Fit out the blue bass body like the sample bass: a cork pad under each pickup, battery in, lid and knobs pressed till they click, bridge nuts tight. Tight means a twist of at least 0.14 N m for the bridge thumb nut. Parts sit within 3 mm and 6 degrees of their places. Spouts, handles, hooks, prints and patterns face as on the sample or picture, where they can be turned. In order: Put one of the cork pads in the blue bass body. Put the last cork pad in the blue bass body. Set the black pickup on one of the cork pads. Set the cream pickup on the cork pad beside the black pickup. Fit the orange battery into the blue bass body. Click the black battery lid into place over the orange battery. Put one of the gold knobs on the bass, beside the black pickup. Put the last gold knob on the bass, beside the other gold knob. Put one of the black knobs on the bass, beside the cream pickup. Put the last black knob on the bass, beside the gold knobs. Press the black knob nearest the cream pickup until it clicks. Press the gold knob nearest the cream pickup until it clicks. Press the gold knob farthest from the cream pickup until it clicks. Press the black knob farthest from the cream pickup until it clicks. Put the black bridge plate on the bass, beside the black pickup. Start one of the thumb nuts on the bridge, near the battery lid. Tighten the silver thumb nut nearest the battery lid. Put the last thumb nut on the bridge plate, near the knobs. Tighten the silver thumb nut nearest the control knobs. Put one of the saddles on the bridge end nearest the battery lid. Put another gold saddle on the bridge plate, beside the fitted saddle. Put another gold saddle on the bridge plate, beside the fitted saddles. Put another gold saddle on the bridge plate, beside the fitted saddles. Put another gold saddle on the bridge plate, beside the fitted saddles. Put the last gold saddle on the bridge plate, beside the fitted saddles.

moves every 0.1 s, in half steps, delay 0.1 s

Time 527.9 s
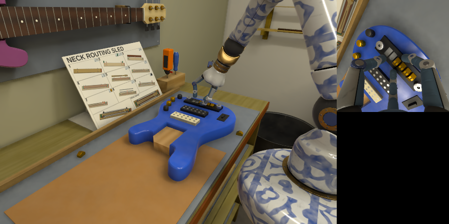C527 R539592463463591520584542465040t500474646i525516648m477515647e573481391

R505484492506482494500m501497499
R514482484511468490500m503496499
R523484475514456484500m503495499
R526488467514444480500
R529492464516436479500
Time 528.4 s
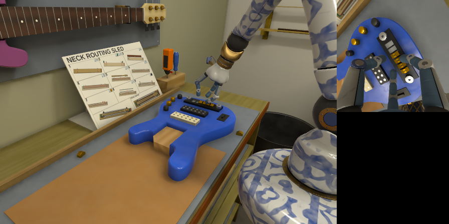C527 R543588459467592519593535493037t500474646i523514647m477514647e576478387

R531494463515430477500
R533496461517424477500
R531496461517418477500
R531496463515414476500
R531498463513412476500
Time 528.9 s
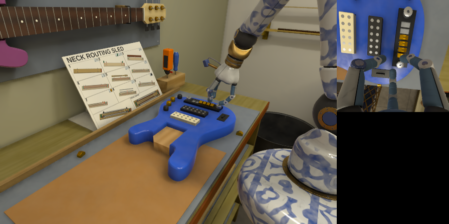C527 R551587448475596514578511561036t500474646i523514647m477513647e581474380

R531500461511410477500
R531500461509410478500
R531502461507408478500
R531502463506410481500
R531504463502412482500
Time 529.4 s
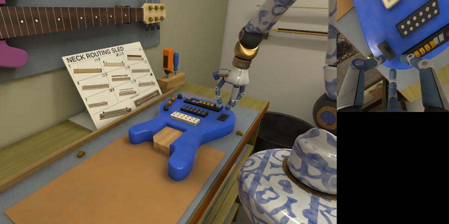C527 R560587437487599508505493600036t500474646i523514647m477513647e585471374

R531504463500412483500
R529508462499416485500
R531512461497422486500
R529516464496428489500
R526522467494434489500
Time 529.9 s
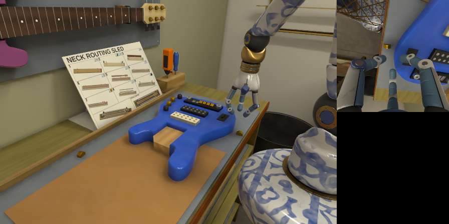C527 R568589428497600502438496578036t500474646i523514647m477513647e587470370

R524528472495442491500
R518532479495456493500
R510530486499476496500
R505524492
R503518497
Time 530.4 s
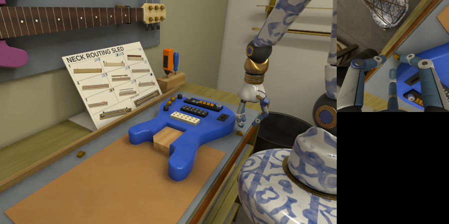C527 R574596421503600499409503542036t500474646i523514647m477513647e587471373

R502514499500500500500
R500514500
R500512500
R500510500
R500506500
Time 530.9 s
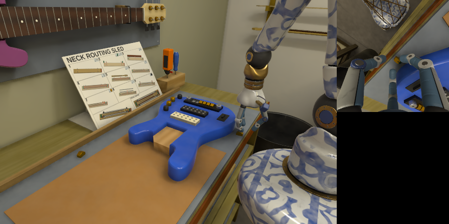C527 R574601420503600499409504542036t500474646i523514647m477513647e585472376

hold
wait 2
R500504500t500504500i496497500m504498500
R498508501500502500500
R498510501i496497500m504498500
R501508502t500502499i496498498m505497498
